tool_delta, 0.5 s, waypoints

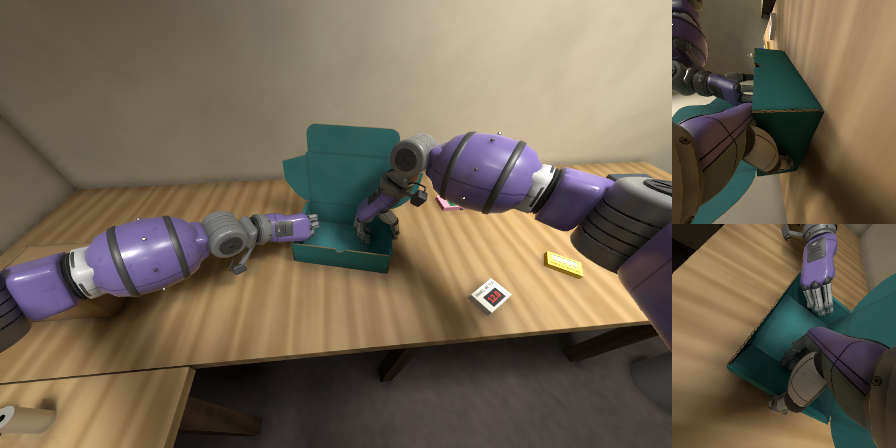R 111 427 369, 34 94 -5, -93 34 16, 51, tips 15 13 124, 21 79 126, 4 80 125, -12 79 122. L -86 444 416, 12 62 77, -99 9 8, 5, tips 14 -36 125, 20 -55 125, 4 -57 126, -12 -60 122. Base. Head 0 46. Camera 474, 0 72 69, 100 0 0

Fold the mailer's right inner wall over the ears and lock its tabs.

R486496505484475502487t500509499i500493499m500497499r500494500 L505503507500496500495t502482494i500507497m500506497r500503499 B500500500 E500500
